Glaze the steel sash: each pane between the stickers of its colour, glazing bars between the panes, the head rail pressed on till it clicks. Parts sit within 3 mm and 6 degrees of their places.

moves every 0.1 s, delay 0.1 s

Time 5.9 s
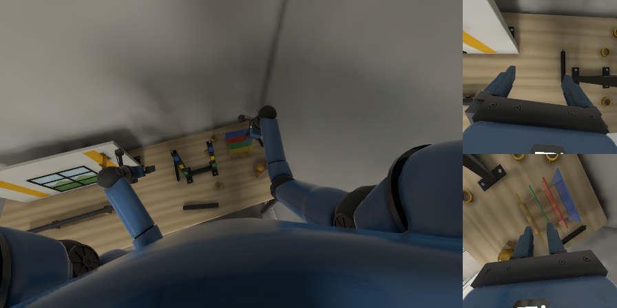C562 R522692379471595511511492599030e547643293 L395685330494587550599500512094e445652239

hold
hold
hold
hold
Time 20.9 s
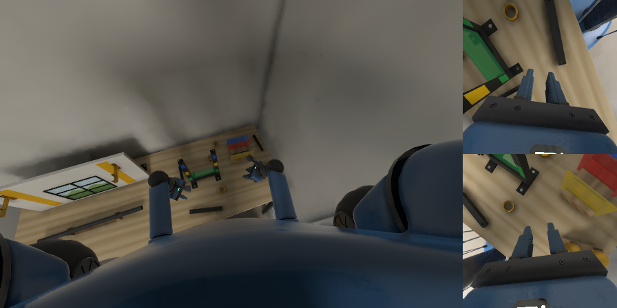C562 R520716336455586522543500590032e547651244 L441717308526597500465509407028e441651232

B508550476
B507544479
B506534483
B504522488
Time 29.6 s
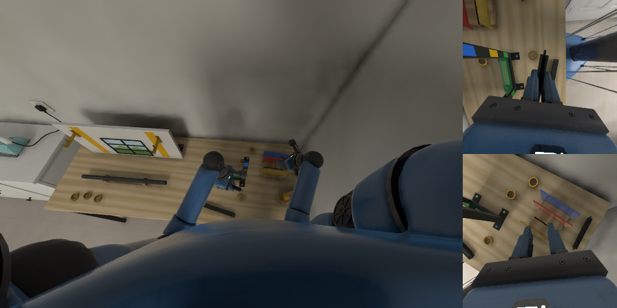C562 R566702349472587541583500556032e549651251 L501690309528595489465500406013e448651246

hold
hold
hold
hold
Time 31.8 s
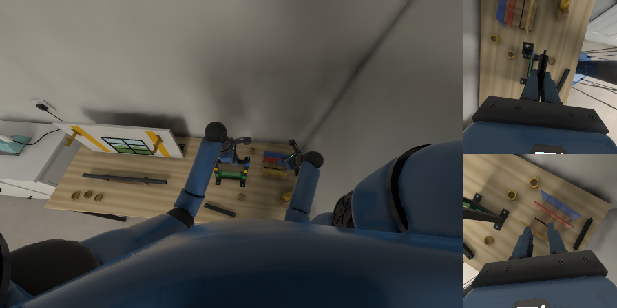C562 R566702349472587541583500556032e550651251 L506671332532595497491500400013e457646266

L500504519
L501507516
L501508509
L500508503500500500507
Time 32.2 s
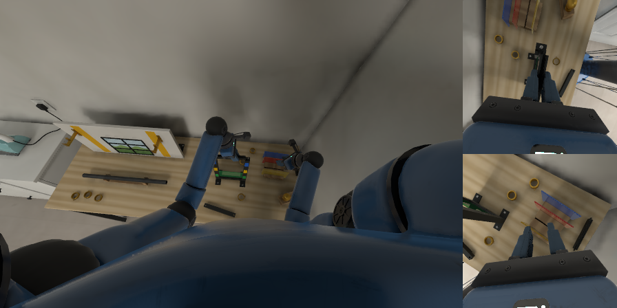C562 R566702349472587541583500556032e550651251 L507674340532595497491500400013e459644272

L498506499
L496504499
L497504500500500501500
L499508500500500503500
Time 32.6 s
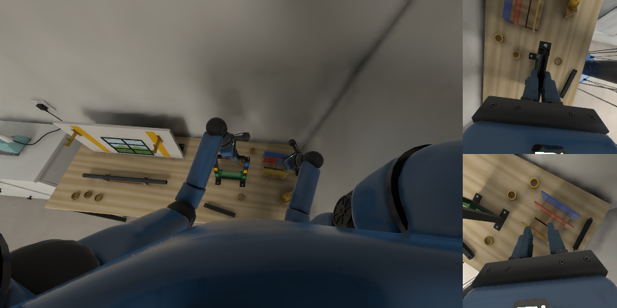C562 R566702349472587541583500556032e550652252 L506677341532595497491500400014e458644271

L501515500500499505500
L501522500500498505500
L501531500499493503500
L500540499497487502500
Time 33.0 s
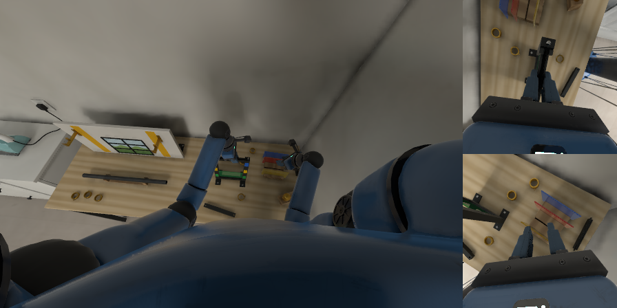C562 R566702349472587541583500556032e550651251 L506685340526597497493499400014e459644270

L499546499496483501507
L499549499496483500507
L500549499497488499507
L499547499498493500507
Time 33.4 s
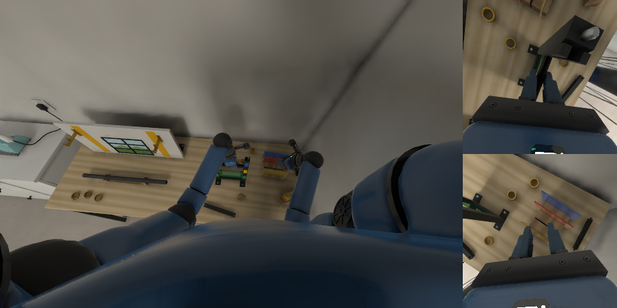C562 R566702349472587541583500556032e550651252 L506703341525597498510495401019e459645269

L499536499499495500507
L499523499499497499507
L499515499
L500510499500498500522
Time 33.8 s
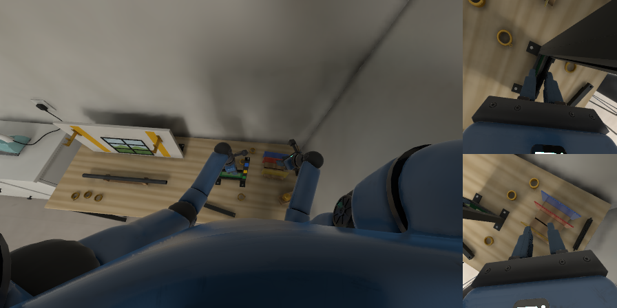C562 R566702349472587541583500556032e550651251 L506720340525597497514493401020e459644271

L500505499
hold
hold
hold
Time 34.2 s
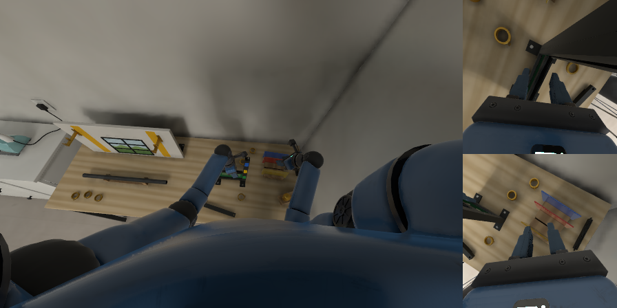C562 R566702349472587541583500556032e550651252 L506722340525597498516494401042e460644271

hold
R498503499500496500500 L500486500
R495507499500491500500 L500472500500499500500
R493510499499487499500 L500461500
R492513498499484499497 L499454501501498501500
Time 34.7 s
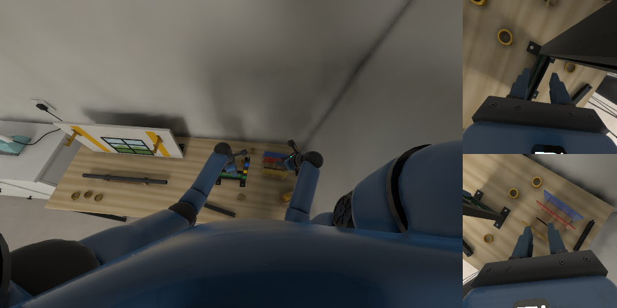C562 R565703349470587540579500561032e550652252 L506715340525597498517494402042e459645269

R491514498499483499500 L495451504502495502500
R491513498500483499500 L491451506502493502500
R491513497500483500500 L485452508502492500500
R492513498499483500500 L479454508503492499500
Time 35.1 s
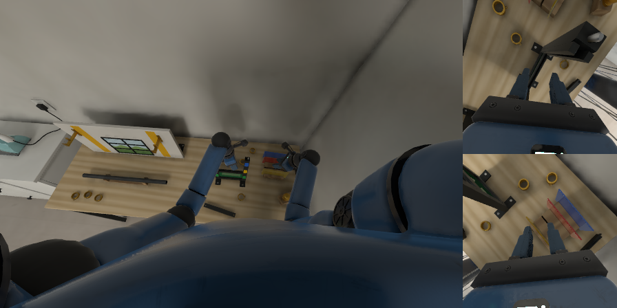C562 R561710348461588529558499581029e553651258 L503692342523597503525497403042e457646268

R493513498499483499500 L473458506503493498500
R493513498499483499500 L467463503502492496500
R493513497499484499500 L460473499502491495500
R494511498500486499500 L455484495503491495500
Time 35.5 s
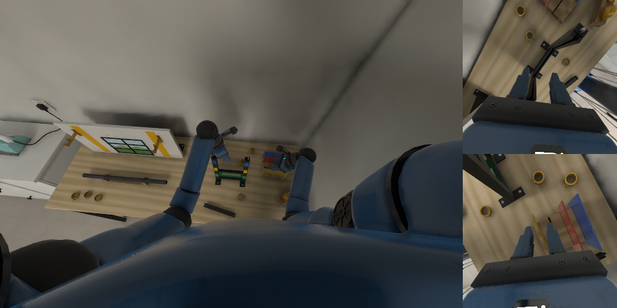C562 R558715347456588518538500593029e554651263 L492675344526596510535500406042e454646267

R496509498500489499500 L454499490503491495500
R498507498500491499500 L457513488502491495500
R499506499500493499500 L462526487502491496500
R500503500500496500500 L467534488503491496500
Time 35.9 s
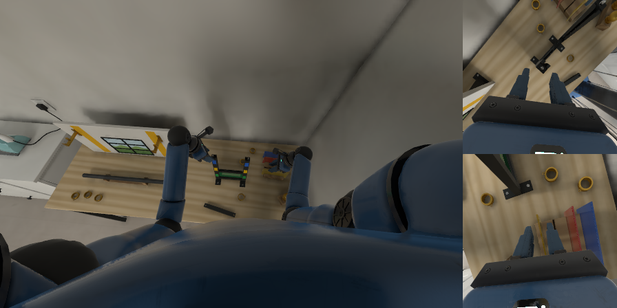C562 R556720346455589509519500598029e556651268 L470676340533593519549500413042e446650253

R500501500 L472539489502492497500
L477542490502492497500
L480545492502492497500
L481546493503493497500
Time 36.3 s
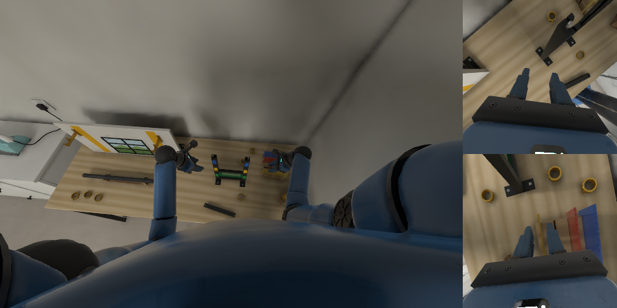C562 R556721346455589508517500599029e556650268 L459691336535590525559500419042e444651243

L482545494503493498500
L483542495502493498500
L487532496502494498500
L490520497502496499500
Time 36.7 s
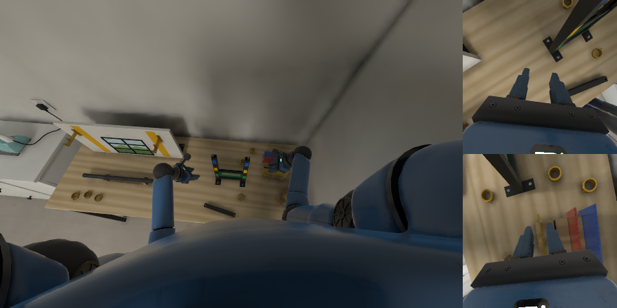C562 R556721346455589508517500599029e556650268 L451711334536588532567500426042e445652237

L495510498
hold
hold
L500499500
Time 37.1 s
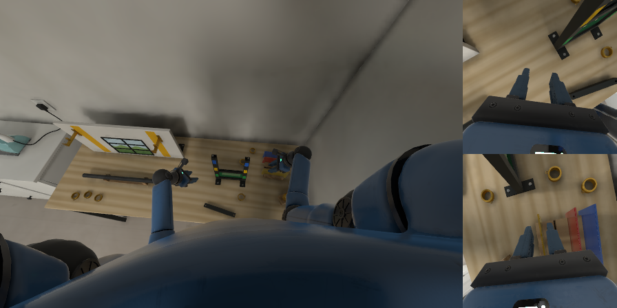C562 R556721346455589508517500599029e556650268 L449717333536587535570500428042e445652235

hold
hold
hold
L499499500
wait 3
R499510499
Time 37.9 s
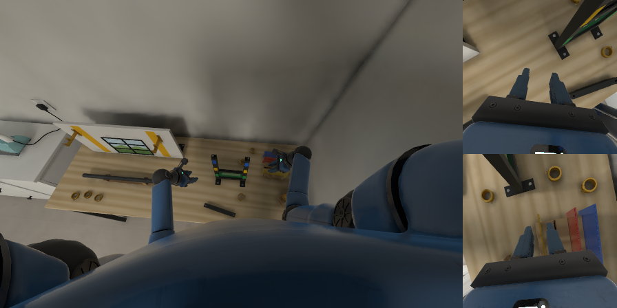C562 R556721346455589508517500599029e556650268 L448717333536587535570500428042e445652235

R498520499500500499500
R499521499
R500517500
R500510500
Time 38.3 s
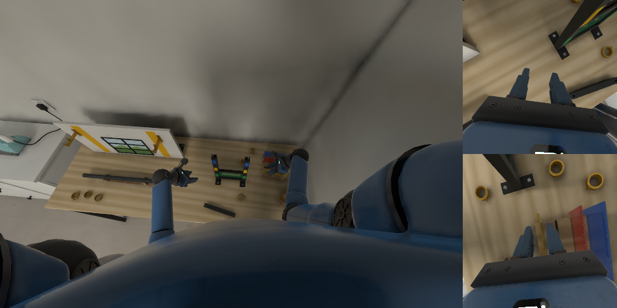C562 R555729346455589508517500599029e557650270 L448717333536587535570500428042e445652235

L500500500
hold
hold
R500499500499500500471
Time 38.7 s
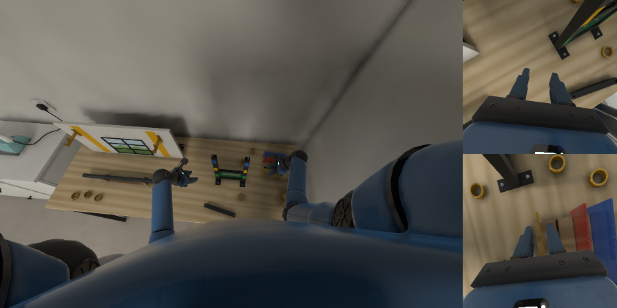C562 R555730346456589508517500599029e557650271 L448717333536587535570500428042e445652236

hold
R500500500500500500500
hold
hold
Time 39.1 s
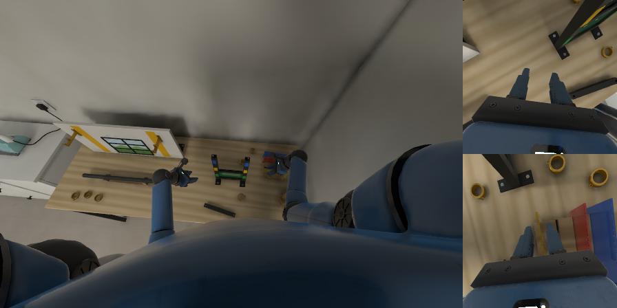C562 R555730346456589507517500599026e557650271 L448717333536587535570500428042e445652235

hold
hold
hold
hold
hold
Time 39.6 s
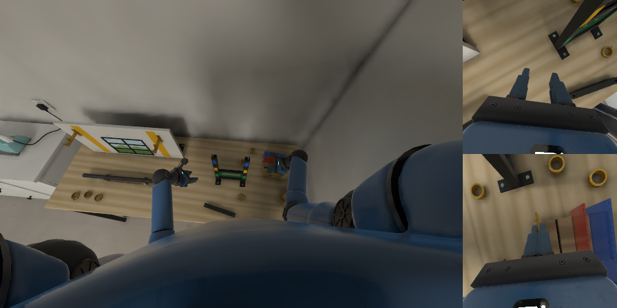C562 R555730346455589508517500599004e557650271 L448717333536587535570500428042e445652236

R500488499
R499473498
R495460495500499500500
R489453489500498500500
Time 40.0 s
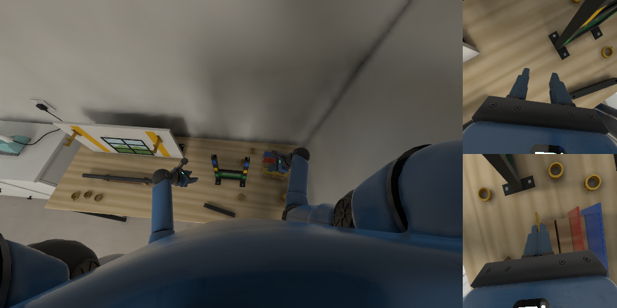C562 R555722345456589507517500599004e556650268 L448717333535587535570500428042e445652235

R482454484499497500500
R476457479499497501500
R473460477499498501500
R471462477500498501500
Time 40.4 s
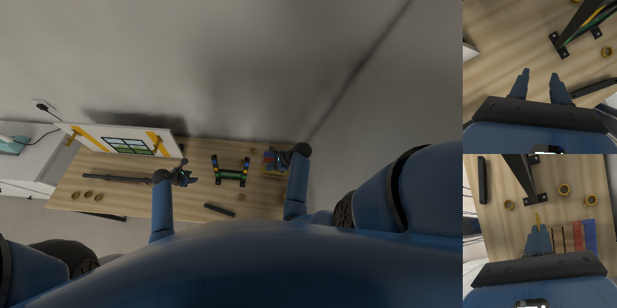C562 R545700336456590505513501599004e552652256 L448717333536587535570500428042e445652236

R468464479
R465465480501499500500
R462466484
R460467489501499501500
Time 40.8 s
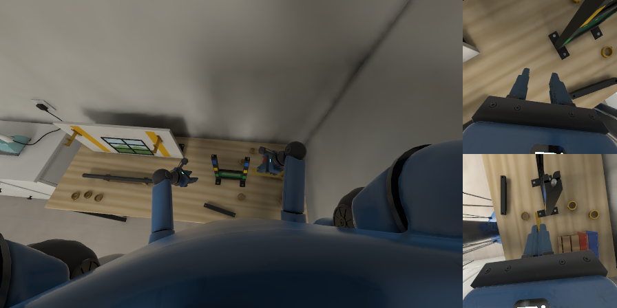C562 R530684328456590506512499599004e551651247 L448717333535587535570500428042e445652236

R458469495501499501500
R456471499
R455472504
R455472508501499500500
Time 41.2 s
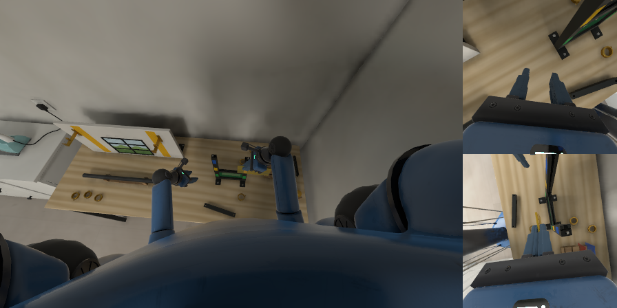C562 R513673327456590506511499599004e552651250 L448717333535587535570500428042e445652236

R456474510
R459477512500499501500
R466481511500499501500
R474485510
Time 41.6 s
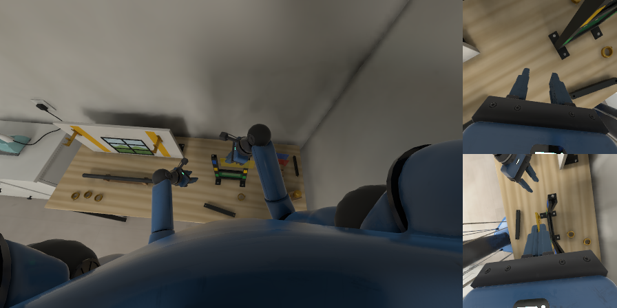C562 R495662331456590506510498600004e548651263 L449717333535587535570500428042e445652236

R482491508
R490494505501500500500
R496497502
hold
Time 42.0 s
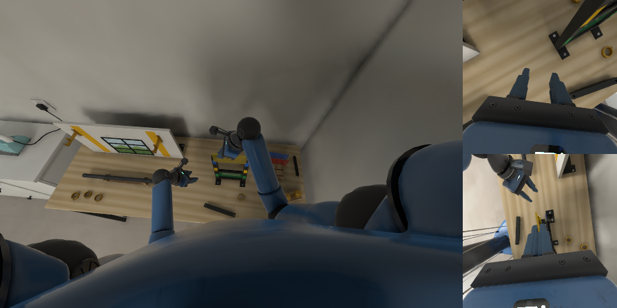C562 R488658334456590507509497600004e544650270 L449717333536587535570500428042e445652235

hold
hold
hold
R501499506499500501500
R503499513
